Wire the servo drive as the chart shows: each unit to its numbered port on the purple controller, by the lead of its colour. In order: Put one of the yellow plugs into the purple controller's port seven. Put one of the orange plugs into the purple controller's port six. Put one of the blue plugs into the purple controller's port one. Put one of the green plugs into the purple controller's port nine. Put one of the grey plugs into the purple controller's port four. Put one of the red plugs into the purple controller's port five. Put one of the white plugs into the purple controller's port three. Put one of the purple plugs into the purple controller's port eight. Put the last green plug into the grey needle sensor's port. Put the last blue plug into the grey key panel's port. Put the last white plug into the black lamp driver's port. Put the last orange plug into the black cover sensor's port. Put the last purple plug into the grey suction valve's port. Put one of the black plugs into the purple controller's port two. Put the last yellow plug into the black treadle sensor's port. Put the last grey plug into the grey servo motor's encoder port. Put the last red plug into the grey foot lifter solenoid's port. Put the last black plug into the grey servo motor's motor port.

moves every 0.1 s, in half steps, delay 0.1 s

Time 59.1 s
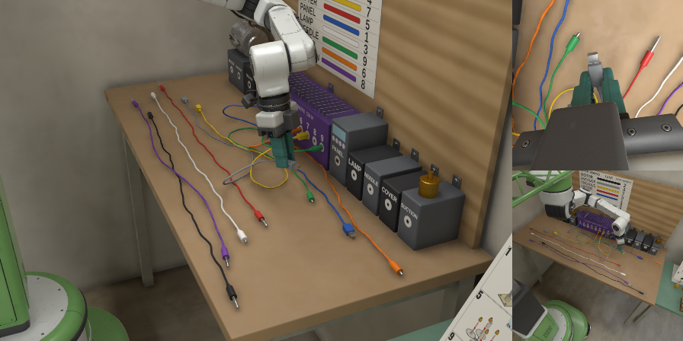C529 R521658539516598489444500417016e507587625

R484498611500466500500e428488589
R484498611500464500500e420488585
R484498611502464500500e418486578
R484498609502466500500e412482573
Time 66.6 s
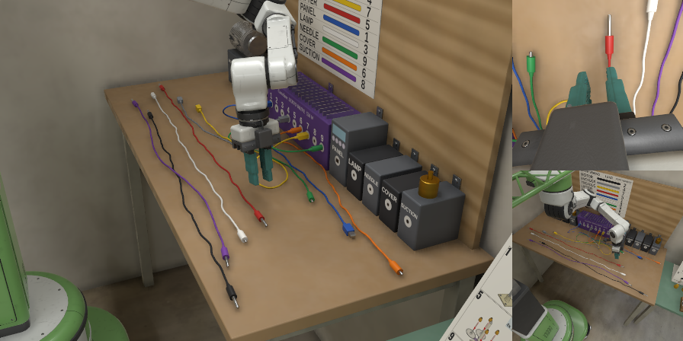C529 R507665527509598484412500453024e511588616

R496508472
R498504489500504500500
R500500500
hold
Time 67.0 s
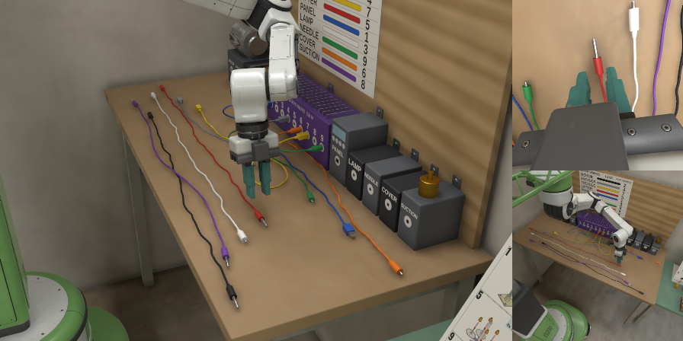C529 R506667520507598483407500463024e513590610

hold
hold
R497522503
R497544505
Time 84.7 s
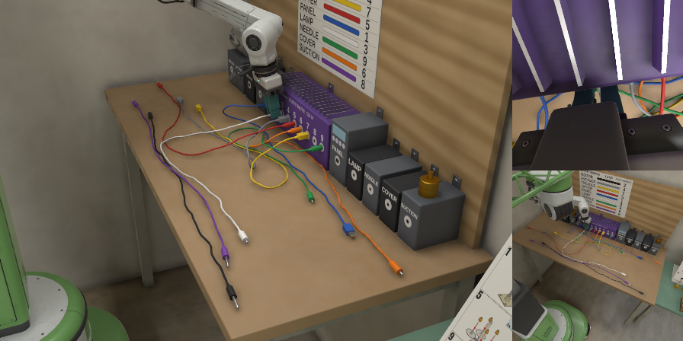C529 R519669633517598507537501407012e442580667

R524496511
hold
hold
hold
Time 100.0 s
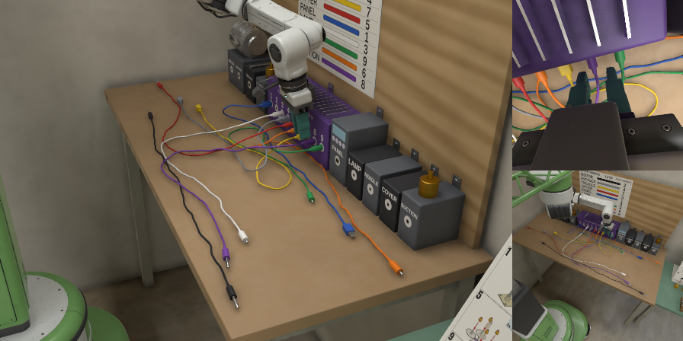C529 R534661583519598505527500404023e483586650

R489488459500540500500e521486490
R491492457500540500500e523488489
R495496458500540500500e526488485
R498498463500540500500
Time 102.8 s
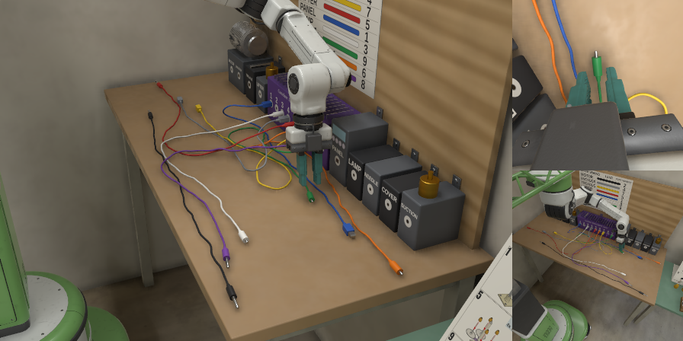C529 R536673541503598481402500481023e508585624

R500532502e498516491
R500530500e500512492
R500518500
R500506500
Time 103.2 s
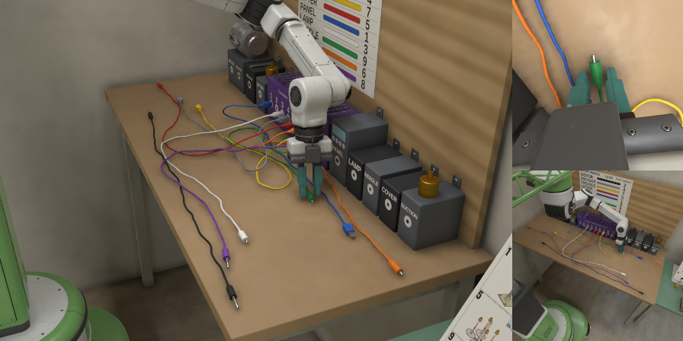C529 R536681541502598481401500488023e508588622

hold
hold
R500500500500502500476
hold
R500500500500500500500
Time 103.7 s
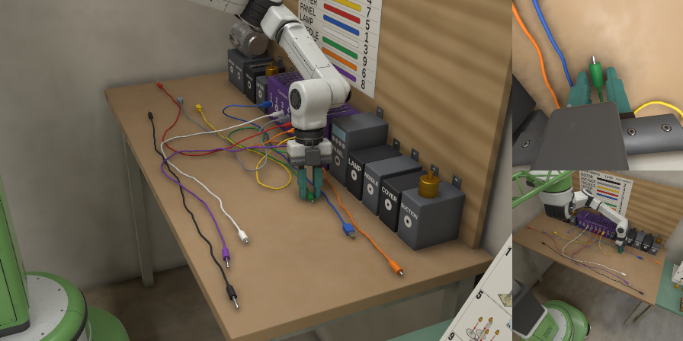C529 R536681541502598481401500488023e508588622

hold
hold
hold
hold
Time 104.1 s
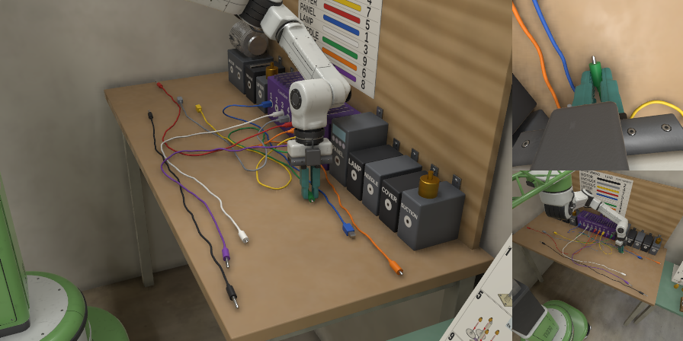C529 R536681541502598481401500488012e508588622

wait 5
R498500500
hold
hold
hold
R500482498
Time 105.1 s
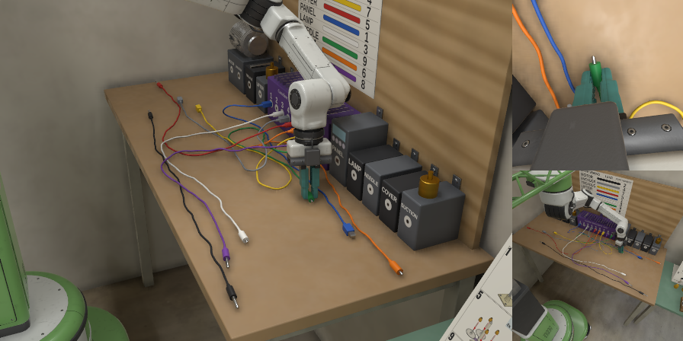C529 R535681541502598481401500488012e508588622

R501464496500498500500
R505466495500488500500
R505480495500478500500
R505490495500468500500
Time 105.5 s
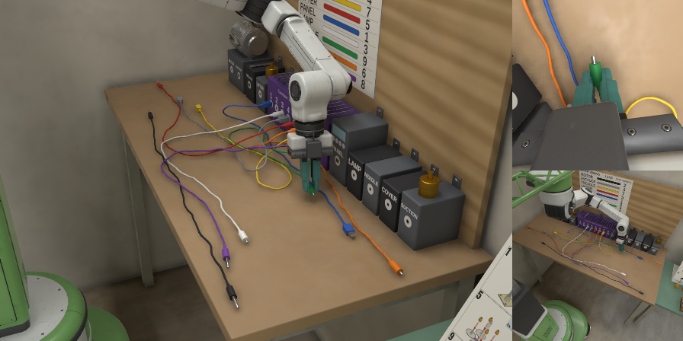C529 R536676540503598481402500482012e508586623

R505492495500464500500e503498497
R506494493500462500500
R506494493500462500500
R506494493500462500500
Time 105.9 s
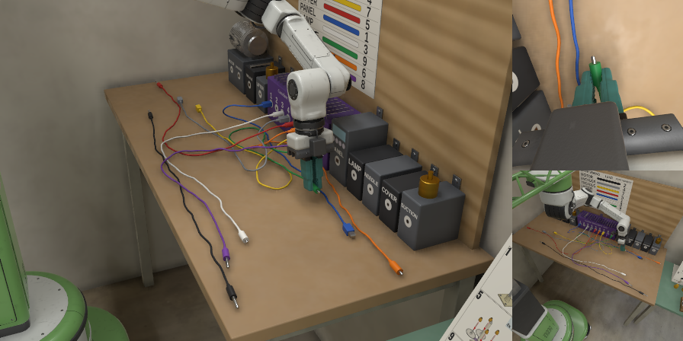C529 R537675539508598483409500457012e509586622

R508494493500462500500
R508494493500460500500
R506496493500460500500e502506490
R506496493500462498500
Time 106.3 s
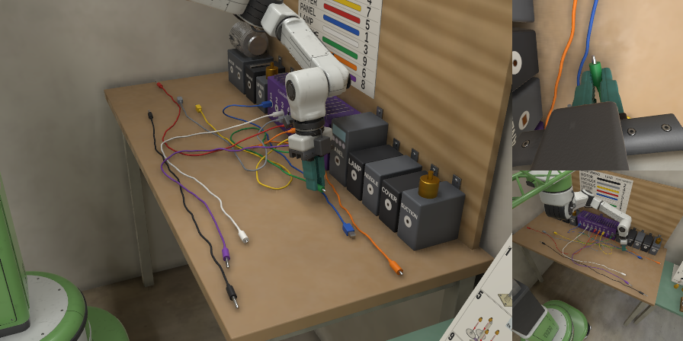C529 R539673538512598486425499434012e508588621

R508494493500462500500
R506494493500462500500
R505496495502462500500
R506496493502462500500
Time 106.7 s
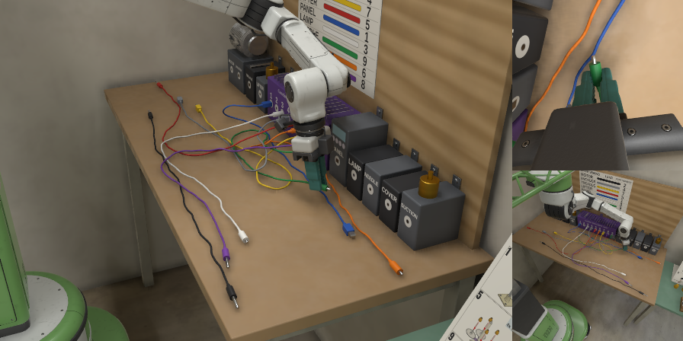C529 R540673536516598489447500416012e509590619

R508496493500460500500e505506485
R508494493500460498500
R505494495500462498500
R504494493500462500500
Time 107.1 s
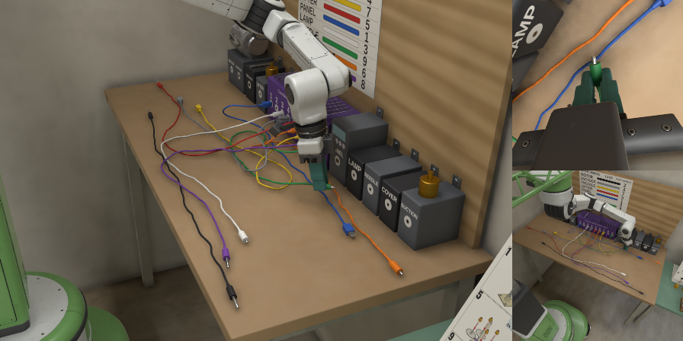C529 R542672535518598495473500404012e510592616

R506494493500462500500
R505496495500462500500
R505496495500462500500e504508482
R505496495500462500500
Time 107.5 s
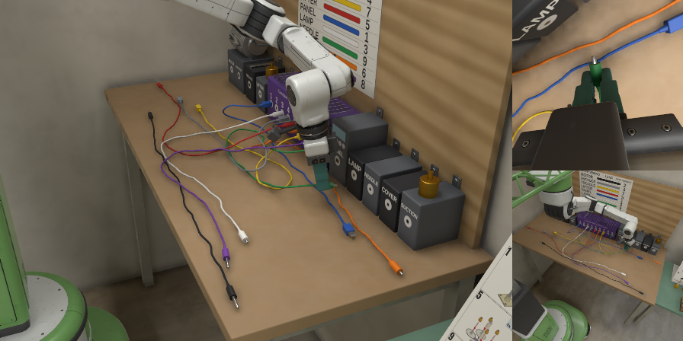C529 R543671534519598500500500400012e510595612

R507494495500462500500
R505496497500460500500
R507496497500462500500
R515498499500476500500
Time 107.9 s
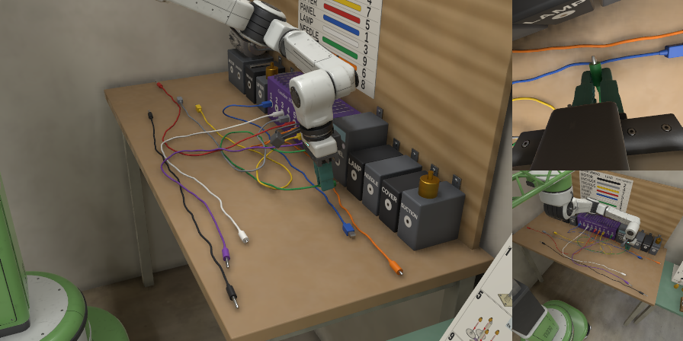C529 R544670533518598505529500404012e510597609

R520496502500488500500e506494491
hold
R506498501
R500500500
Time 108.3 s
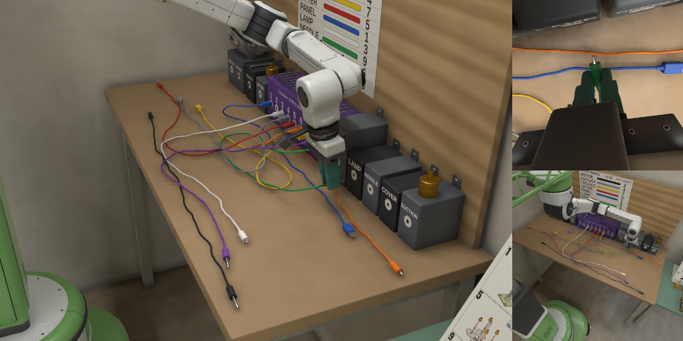C529 R547670533517598507537500407012e511597607

hold
hold
R511500486
R525500471
R533498460
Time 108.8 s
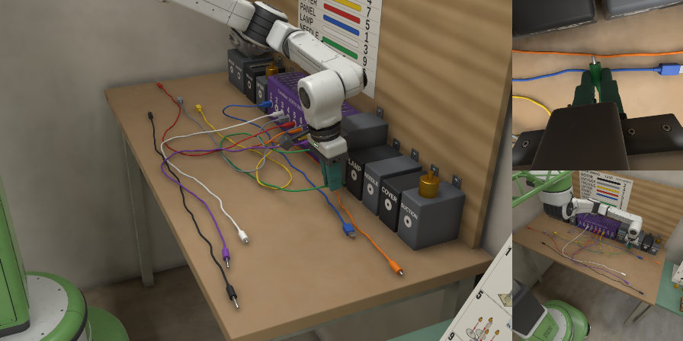C529 R548670531517598507537500407012e511597606

R535498461
R534498466
R532498474e514488466
R525498487
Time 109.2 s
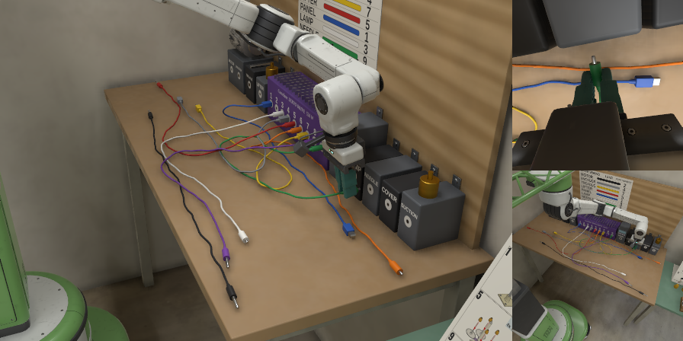C529 R556670524517598507537500407012e514597596

R519498498
R517500506
R517498506500500498500
R517498506
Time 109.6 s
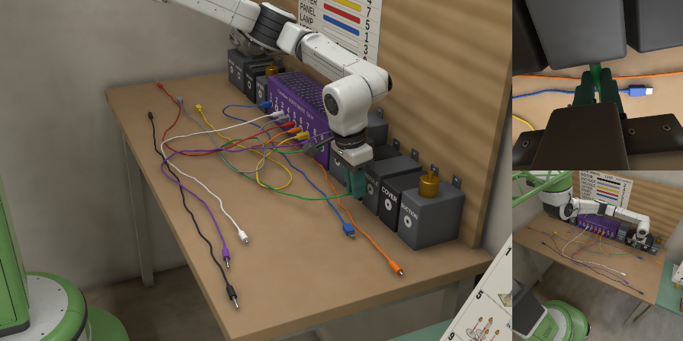C529 R559669523517598507537500407012e515595593

R521498509501500496500
R527498510501500494500
R532498511502500492500
hold
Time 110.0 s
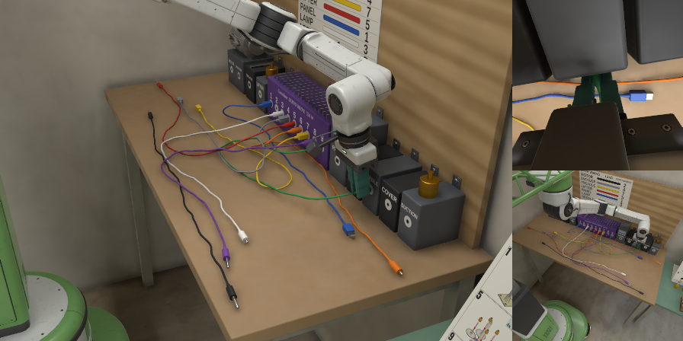C529 R562669525518598508537500407012e516595593

R523498507
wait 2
R515498505501500494500
R508498502499500496500
R502500500498500498500
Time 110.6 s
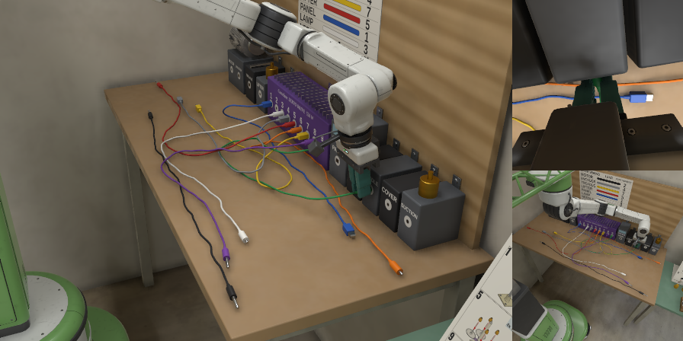C529 R562669525517598508537501407012e516595592

R496500499
R494500499
hold
hold
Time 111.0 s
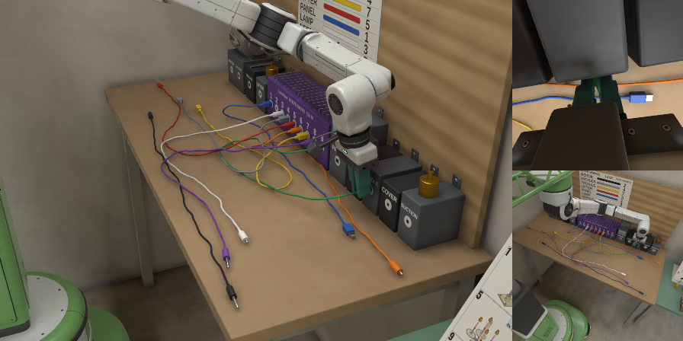C529 R562670525519598507537500407012e515595593

R494500499500500502515
hold
hold
hold
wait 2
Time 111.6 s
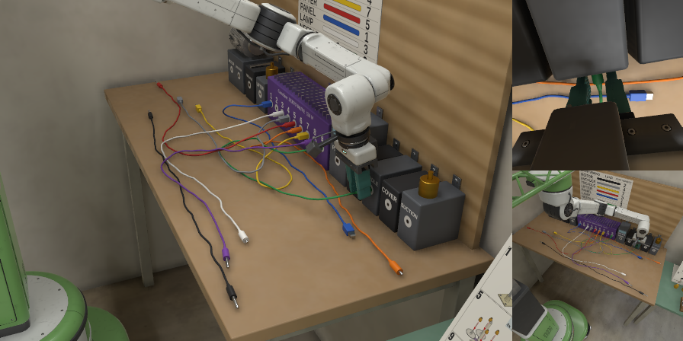C529 R562670524518598507537500407027e515596593

hold
hold
R495478497e508486502
R487460493500502500500e511478506
R486458491500512500500
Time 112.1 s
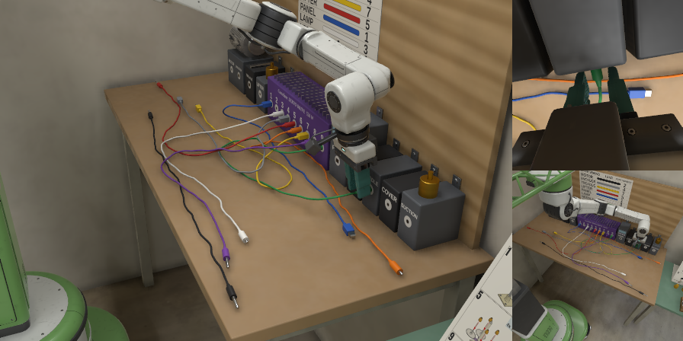C529 R561667524518598507537500407027e516595594

R484472488500526500500
R486480489500534500500
R486484487500538500500
R487488485500540498500
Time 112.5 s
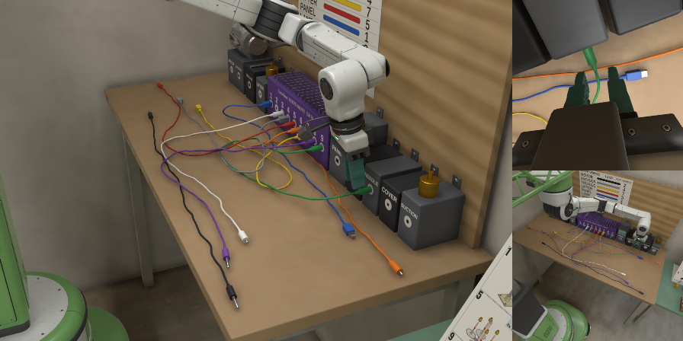C529 R558661522519598504522500402027e517591596

R487492483498540498500e503488507
R489494483498540500500
R492496482498540500500
R490502481500540498500
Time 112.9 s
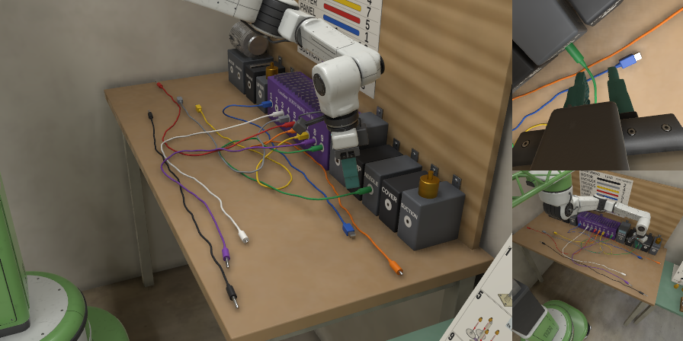C529 R555659518520598497489499401027e517589597

R490502481500538498500
R494504482498538500500
R496504483498540500500e502494500
R497506485500540498500
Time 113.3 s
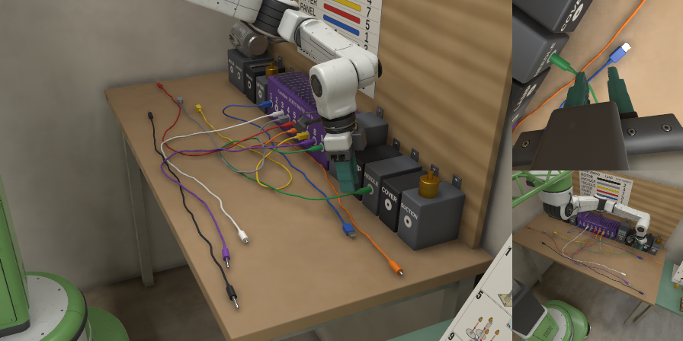C529 R554660514519598491461499408027e517589597

R497506485500540498500
R497508485498540500500
R496508483498540500500
R498510483500538498500
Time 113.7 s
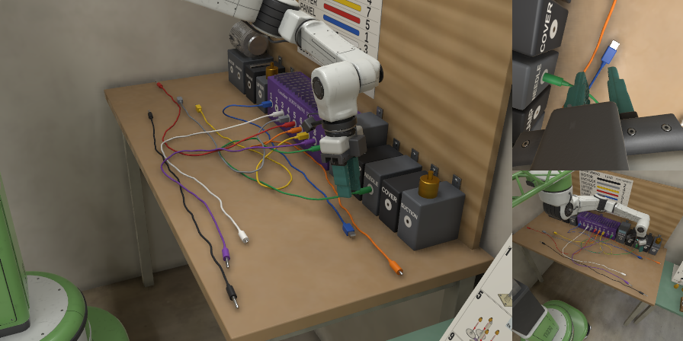C529 R553662511517597485436499423027e517589597

R498512483498538498500
R498512483498540498500e502500492
R498512483498540500500e503502488
R499514484500540500500e503502486
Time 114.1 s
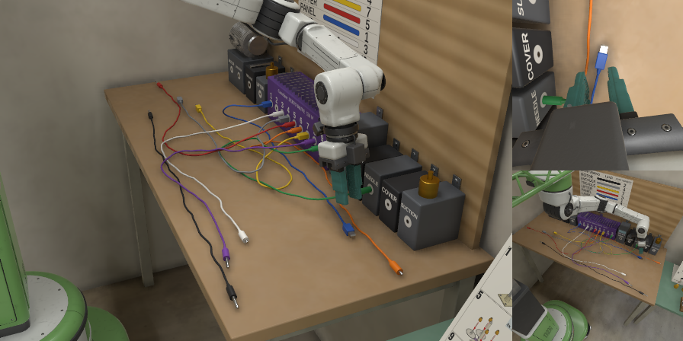C529 R553664507513597480417500445027e517590595

R499514485500536498500
R498508489500522498500
hold
hold
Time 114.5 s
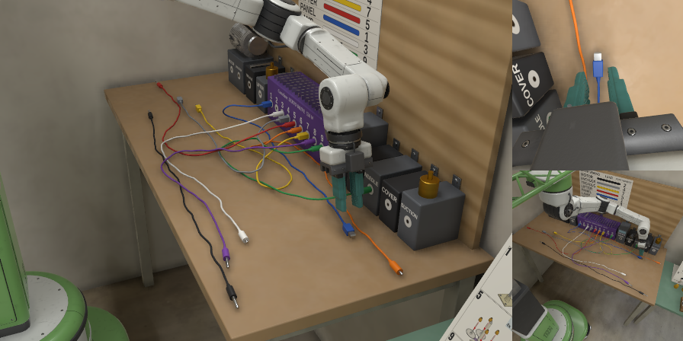C529 R552667505509597478407500463027e518590593

hold
R497516503498510500500
R496534507500518500500
R496544509500520500500
R494542507500520500500
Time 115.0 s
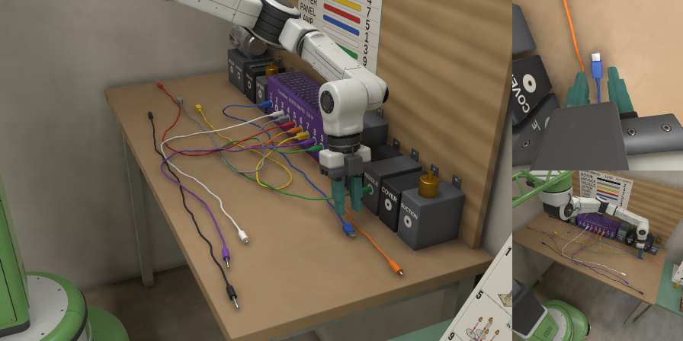C529 R552670506508597477405500469027e517592593

R495536505
R498528502500504500500
R500526500
R500522500
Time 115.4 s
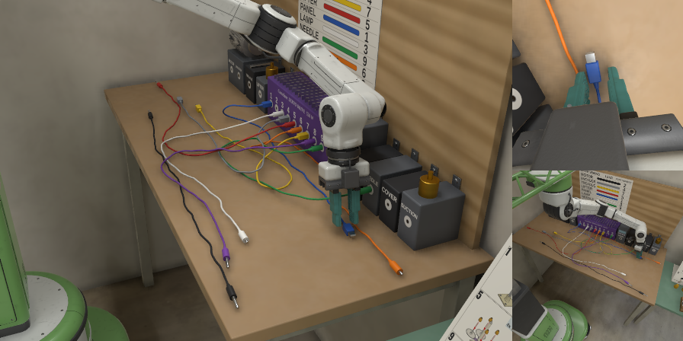C529 R551678506505597477403500478027e515597592

R500514500
hold
hold
hold
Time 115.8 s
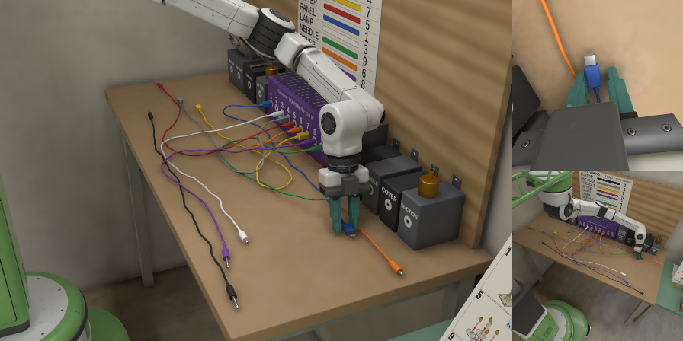C529 R551681506505597476403500478027e514599591

R500498500500500500473
hold
hold
hold
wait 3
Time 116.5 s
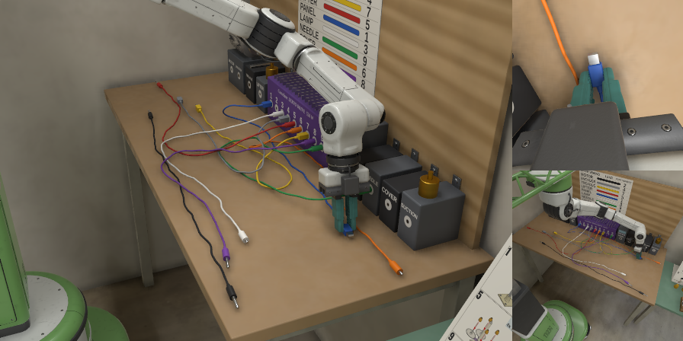C529 R551681506505597476403500478016e514598591

hold
R502500500
R506500501
R506500501e502494498
Re502494498
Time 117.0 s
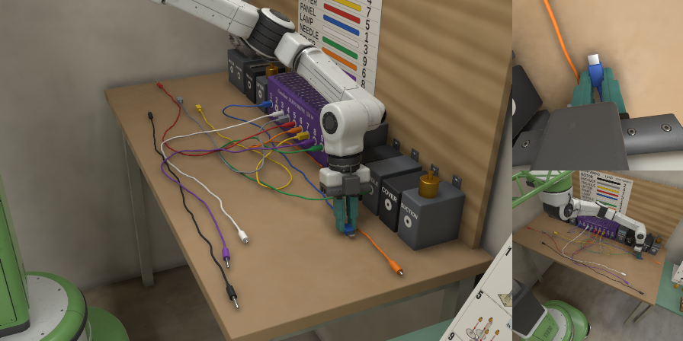C529 R552681507505597476403500477016e514598591

hold
hold
R494478499500498500500
R485458495500494500500
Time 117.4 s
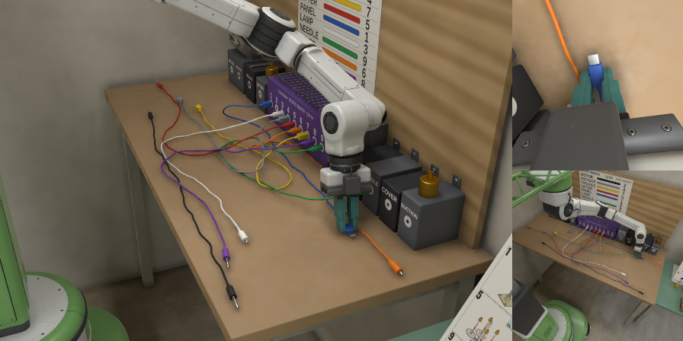C529 R552681507505597477403500478016e515598591

R459458483500482500500
R431472471500470500500e505490503
R412482464500464500500e504496493
R410484464500462500500e501502484
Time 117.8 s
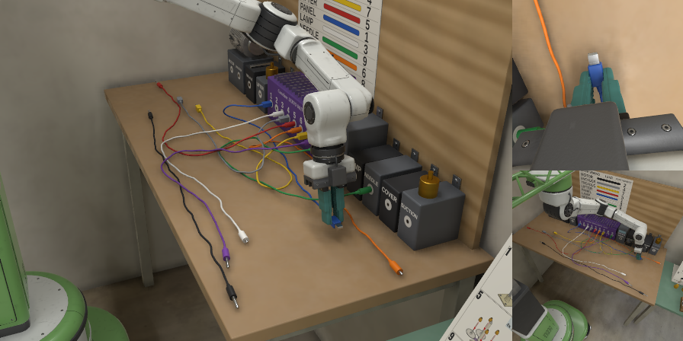C529 R542673502509597477407500462016e516595593

R411484466500460500500e499510477
R415484469500460502500e498514473
R420480483500462502500
R429474499502462500500
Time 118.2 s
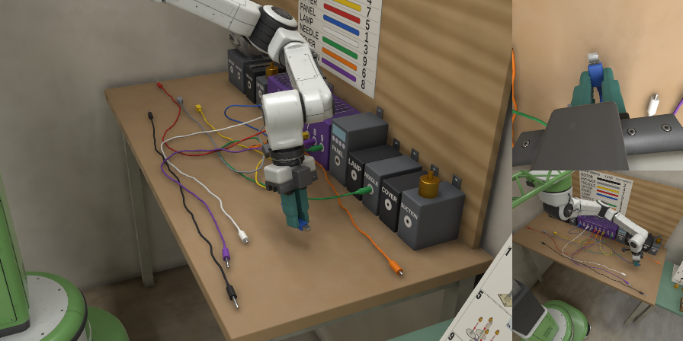C529 R524670496515597481421500438016e516596589

R443464528500462500500
R455456556500462500500
R477456577500460500500e491494559
R494464583502460502500
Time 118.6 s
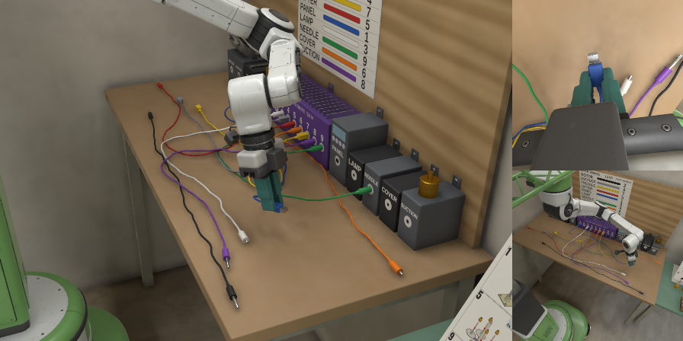C529 R512662504520597485441500419016e514599593

R511474580502462502500
R523482573502462500500
R532488568502462500500
R540492570500462500500
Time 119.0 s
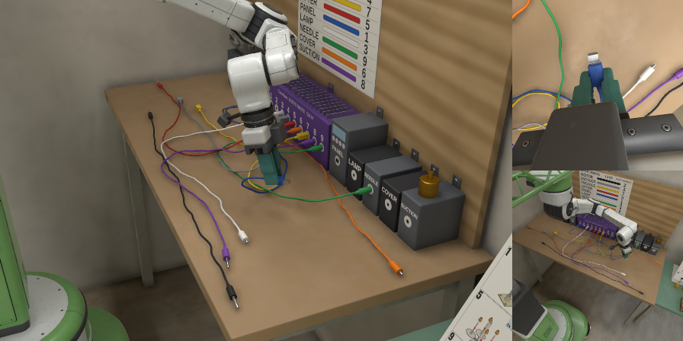C529 R515657519523597492466500406016e511598606

R548496572500462500500e478494555
R556498573500462500500e479490551
R561500577502460500500e477494548
R563504577502460500500e476498546
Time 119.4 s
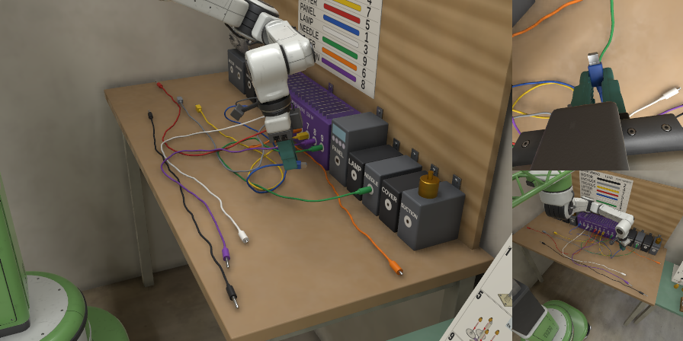C529 R526656535524597498494500400016e506597617

R558514572500462500500e476502536
R551528566500462498500
R540546560500462498500
R532558552500466500500
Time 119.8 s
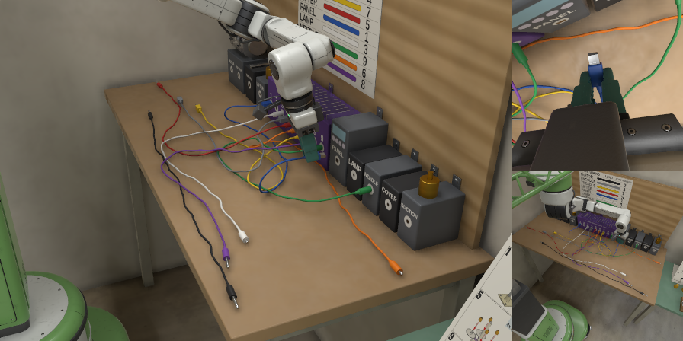C529 R538661550524597505522500402016e500598625

R529546537500476500500
R525526524500486500500
R518508512
hold
